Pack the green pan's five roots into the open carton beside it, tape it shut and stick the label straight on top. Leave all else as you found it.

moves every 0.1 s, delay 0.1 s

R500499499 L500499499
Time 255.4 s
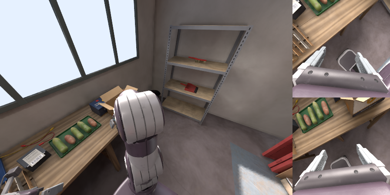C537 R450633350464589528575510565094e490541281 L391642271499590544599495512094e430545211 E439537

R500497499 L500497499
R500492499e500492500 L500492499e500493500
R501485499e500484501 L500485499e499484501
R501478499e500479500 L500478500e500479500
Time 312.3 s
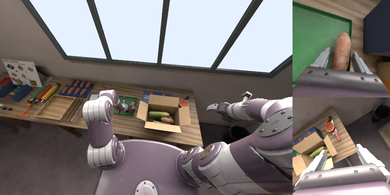C553 R595626313514589544588510453094e545534250 L455722381528580552596481479056e442611326 E508553

L500501500501500500490
L500501500500500500490
L500501500500500500490
hold
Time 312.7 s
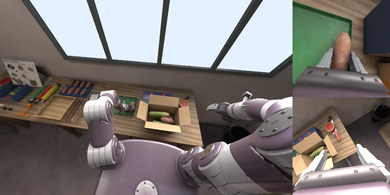C553 R595626313514589544588510453094e545534250 L455722382528580553596481478052e442611327 E508553

hold
hold
hold
L500490500
L500478500
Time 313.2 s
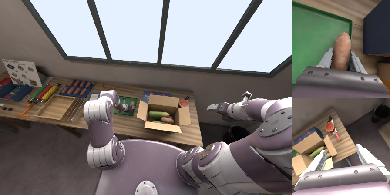C553 R595626313514589544588510453094e545534250 L456722382528580552596481478052e442611327 E508553

L500464500
L501456498
L505449496500503500500
L510447494500506500500
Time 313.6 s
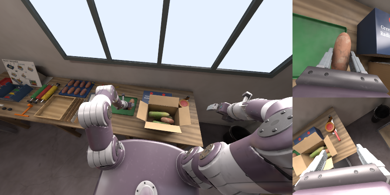C553 R595626313514589544588510453094e545534250 L456707381528580553596481478052e443599324 E508553

L514446491500509500500
L517446490501511500500
L519447489501511500500
L520447488501512500500
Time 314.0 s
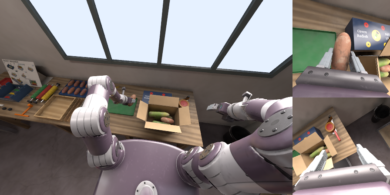C553 R595626313514589544588510453094e546534250 L462685378534580550592482466052e445579319 E508553

L525450484500515500500
L531456480500519500500
L538465476501523500500
L544474472501527501500
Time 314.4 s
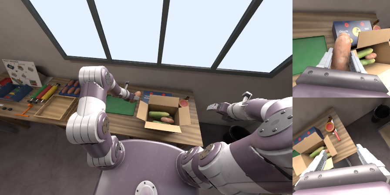C553 R595626313514589544588510453094e545534250 L473666371543580541582484445052e449562312 E508553

L546483470501528501500
L546491469501529500500
L546496468501529500500
L546498468501529500500
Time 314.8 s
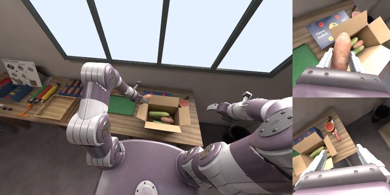C553 R595626313514589544588510453094e545534250 L492660359555581522554486417052e455556308 E508553

L546499468501529501500
L545500468502529500500
L544501468502529500500
L541501469501528500500
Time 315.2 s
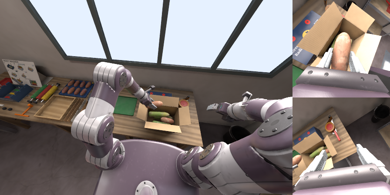C553 R595626313514589544588510453094e545534250 L512661346558581500516489402052e464557308 E508553

L532501476501522500500
L522500482501515500500
L512499489500509500500
hold
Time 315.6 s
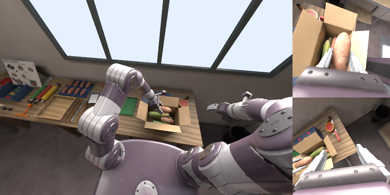C553 R595626313514589544588510453094e545534250 L524662337555582485488490401052e473559309 E508553

hold
hold
hold
L496510496498500502500
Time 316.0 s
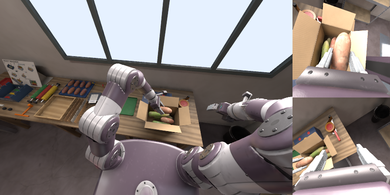C553 R595626313514589544588510453094e545534250 L525662337554582484486490402052e474560309 E508553

L494523493496500504500
L492537491495501505500
L492546491495501506500
L493552493
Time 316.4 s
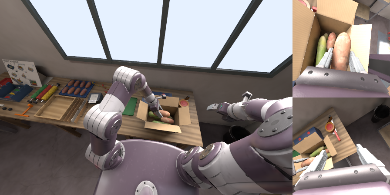C553 R595626313514589544588510453094e545534250 L523674335549584478486483402052e476565313 E508553

L496553496499500502500
L497550498500500501500
L498545498
L498534499
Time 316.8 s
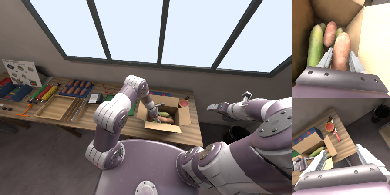C553 R595626313514589544588510453094e545534250 L521696333546585475486480403052e481582321 E508553

L499525499
L499518499
L499515499500500500511
L499509500
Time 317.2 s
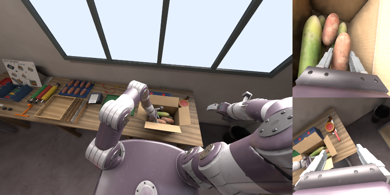C553 R595626313514589544588510453094e545534250 L521707333546585476486480403053e483593324 E508553

hold
hold
hold
hold
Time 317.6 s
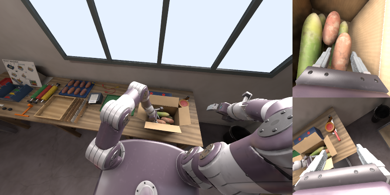C553 R595626313513589544588510453094e545534250 L521709333546585475486480403062e483595325 E508553

hold
R506500498497496497500 L500488499
R513501497493491493500 L500475499
R521502495489487489500 L503462502
R527502494486484485500 L506456504
